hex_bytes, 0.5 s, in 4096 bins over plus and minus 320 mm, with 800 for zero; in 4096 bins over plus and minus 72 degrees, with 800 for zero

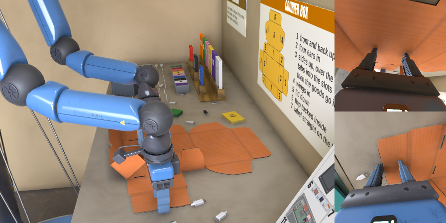R -47 543 721, -1 100 7, -20 -7 98, 46. L -68 537 962, 7 84 -54, 99 0 13, 70. Base. Camera 557, -2 40 92, 100 6 0

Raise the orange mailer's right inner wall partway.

8048217BE7DF764805852800800800800800800416800800800
